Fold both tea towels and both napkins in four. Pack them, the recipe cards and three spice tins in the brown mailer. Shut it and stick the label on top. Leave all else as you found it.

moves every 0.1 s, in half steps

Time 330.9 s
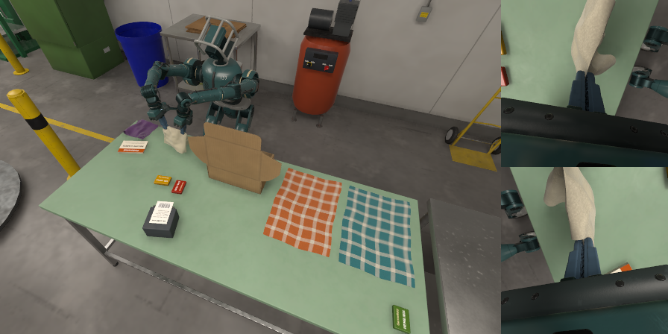C548 R389725520518598490464497407002e371679599 L415724509479598504536504593002e482685554

R497502497478500510500 L501502496478500510500
R497504497472500512500 L501502496472500512500
R498504494468502511500 L501504496469500513500
R498502494468502511500 L499502496469500513500
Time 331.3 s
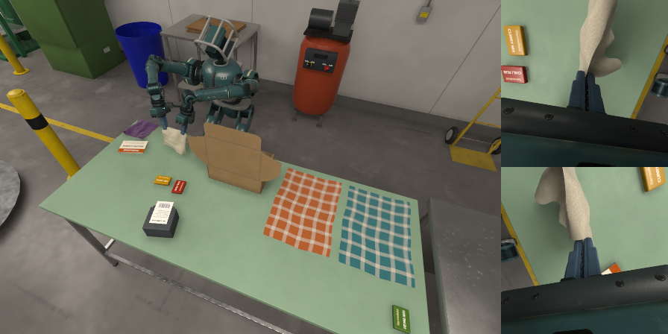C548 R388725519511595470465475410002e363674607 L415724508472595484535526590002e495681552

R496502495469500513500 L499502496469500513500e549478502
R497502497469500513500 L498502494469500513500
R497502497468500511500 L499502496469500513500
R499502496468500511500 L499502496469500513500
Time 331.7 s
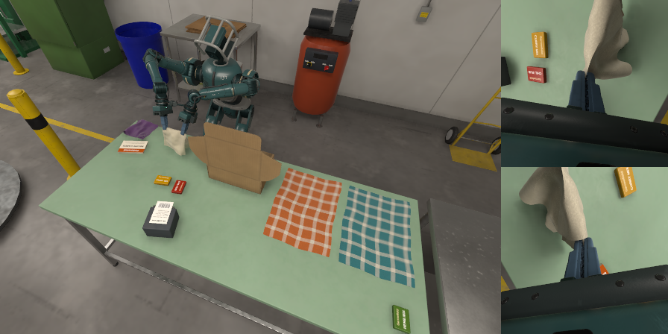C548 R388726518503586449468452418002e359668615 L414725507464586463531548582002e504677553

R498502494469500513500 L499500496469500513500
R497500497470500513500e498480524 L501500496470500511500e522480509
R497500499475500509500 L501498497477500508500
R499500498483500506500e493498509 L499500498485500505500
